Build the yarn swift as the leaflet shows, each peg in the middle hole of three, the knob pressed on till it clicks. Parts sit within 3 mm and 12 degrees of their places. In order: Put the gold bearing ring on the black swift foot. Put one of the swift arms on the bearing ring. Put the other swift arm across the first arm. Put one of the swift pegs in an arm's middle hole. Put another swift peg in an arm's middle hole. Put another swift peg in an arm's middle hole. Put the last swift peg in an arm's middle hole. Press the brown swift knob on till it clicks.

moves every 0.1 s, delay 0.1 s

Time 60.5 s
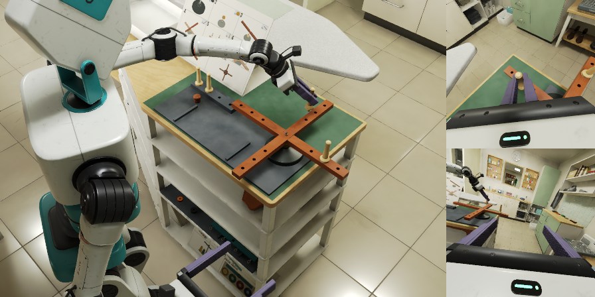C546 R517726383576507565565487425128e418764378 L577749544569572502503500400015e457704558

hold
hold
hold
L508500500
L516500501
L515500500
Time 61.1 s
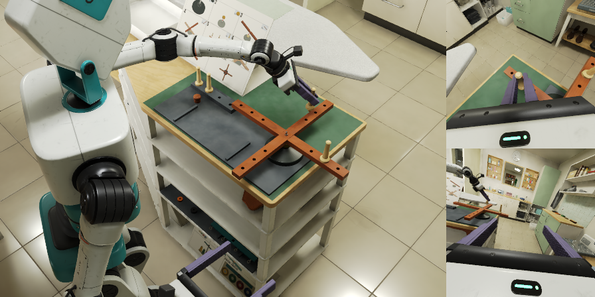C546 R517725383576507565565487425128e418764378 L579749544569572501502500400015e458704556

L509500500
L504500501
L501502501
L500505501
L500506500
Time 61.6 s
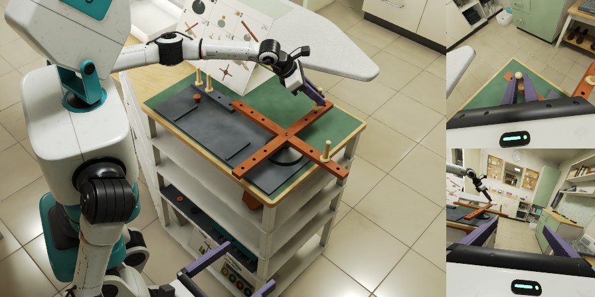C546 R517726383576507565565487425128e418764378 L583749544569572502502500400015e462703550

L500504500
L500503500
hold
L499502499
L499504499
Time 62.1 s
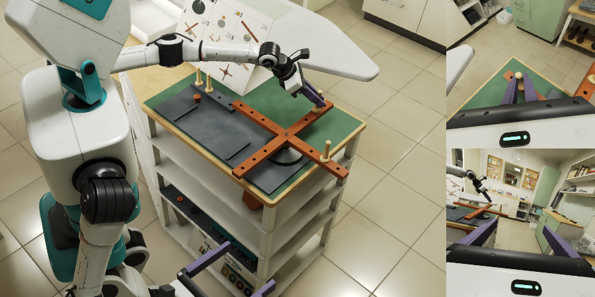C546 R517726383576507565565487425128e418764378 L583751544569572502503500400015e462704550

L500506500
L500507501
L500506500
hold
hold
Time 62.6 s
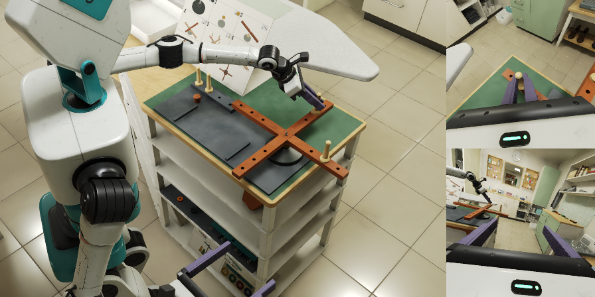C546 R517726383576507565565487425128e418764378 L583755544569572502503500400015e461706550

hold
L500500500500500500524
hold
hold
hold
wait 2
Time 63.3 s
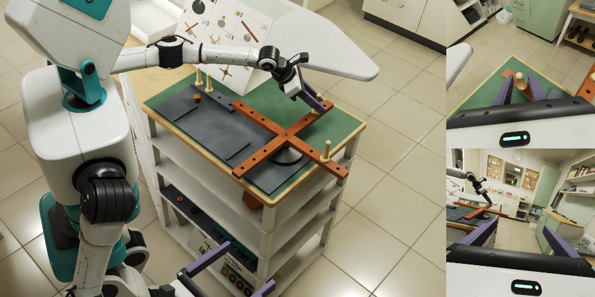C546 R517726383576507565565487425128e418764378 L583755544569572502503500400039e461706550

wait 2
L494489500
L487478500
L484473500
L483473500
L480473501
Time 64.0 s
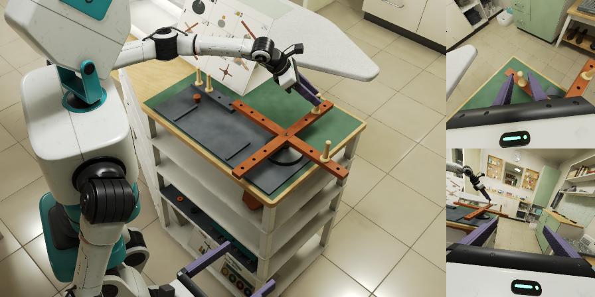C546 R517726383576507565565487425128e418764378 L577745543570572502503500400039e458703557

L476476504500499501500e482488522
L470482509500498501500e478490525
L464488513500498501500e473493528
L459495517499497502500
L456500520499496502494
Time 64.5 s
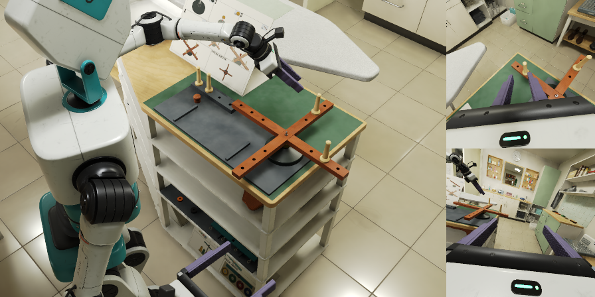C546 R517726383576507565565487425128e418764378 L561735548569572504506500400039e447698570

L454505523500496502500
L453509524500495503500
L452511525499495503500
L452511525499495503500
L452511525500495502500
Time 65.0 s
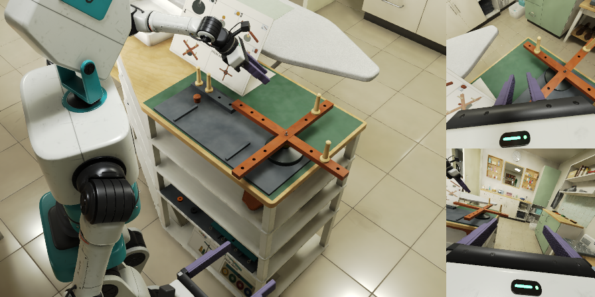C546 R517726383576507565565487425128e418764378 L532738562566575511516500401033e420699586

L452512525500495502500
L452511526499495503500
L451511526499495503500
L451511525499495502500
L452512525499495502500
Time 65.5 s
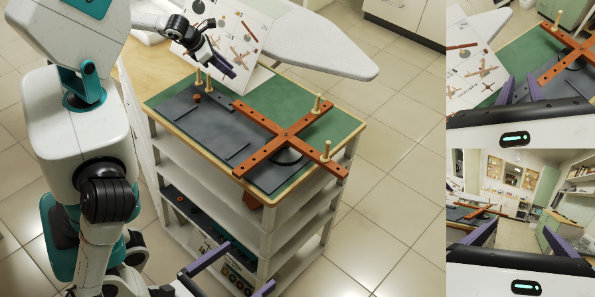C546 R517726383576507565565487425128e418764378 L507744575563576516524500403033e398699590

L454514525499495503500
L457518524500495503500
L468524521500496502500
L481527516
L493524510500499501500
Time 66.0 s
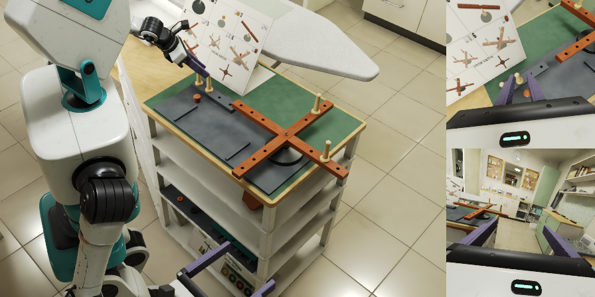C546 R517725383576507565565487425128e418764378 L486754587559578520533500405033e373696587

L500517505
L503510502
L502506500
hold
hold
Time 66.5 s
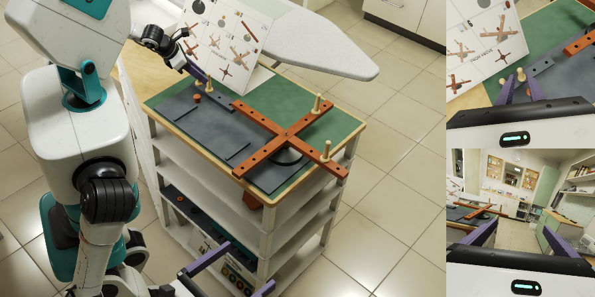C546 R517726383576507565565487425128e418764378 L485761589558579521533500406033e373696587

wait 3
L506507502
L511514504
L512516505
L510514504
L507510503
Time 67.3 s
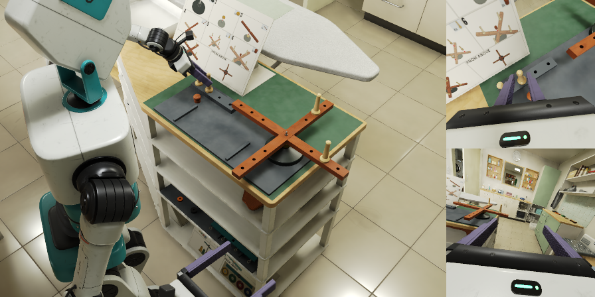C546 R517726383576507565565487425128e418764378 L489766591558579520533500406033e377699588

L505507502
L503505501
L502503500500500500467
hold
L500501500
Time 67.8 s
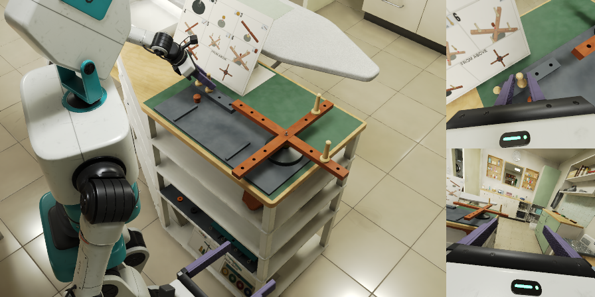C546 R517726383576507565565487425128e418764378 L492770591558579521533500406033e380700589

hold
hold
hold
hold
hold
L500488500
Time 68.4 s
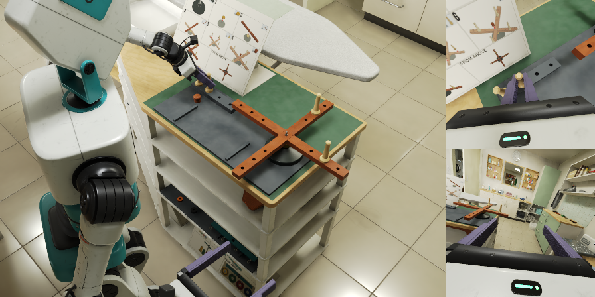C546 R517726383576507565565487425128e418764378 L492770591558579521533500406016e380700589

L500477500
L501475498
L503478493500501500500
L507484480500504500500e507496502
L511489467500507500500
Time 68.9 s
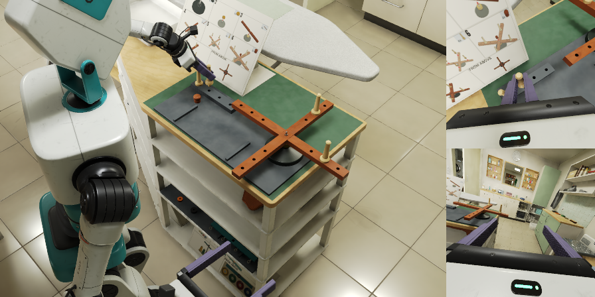C546 R517726383576507565565487425128e418764378 L493759589558579520532500405016e379699589

L514492458500509500500
L515495453499510500500
L516495451499510500500
L516496450500510500500
L516496449500511500500e532502500
